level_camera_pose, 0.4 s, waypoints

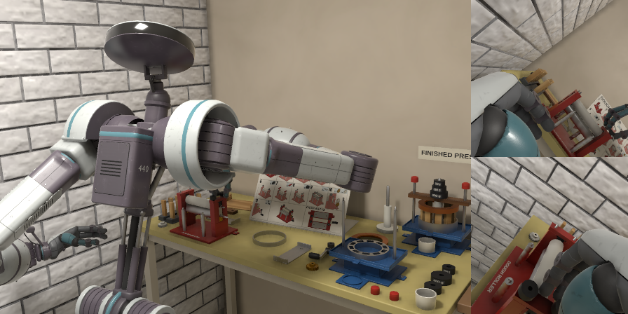R -80 493 1704, 1 100 1, -76 0 65, 31, tips 22 34 153, 33 83 155, 10 88 156. L -523 592 1544, 100 4 -6, -6 4 -100, 60, tips 21 -18 153, 30 -98 155, 6 -98 154. Base. Camera 675, -1 20 98, 100 5 0
R480623676501600501424500565031t500500500i500500500m500500500 L369648636600504494494504400060t500500500i500500500m500500500 B500500500

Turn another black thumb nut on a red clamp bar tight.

R481624685501600500424501565028t500499500i500499500m499494498 L370648636600504494494503400060
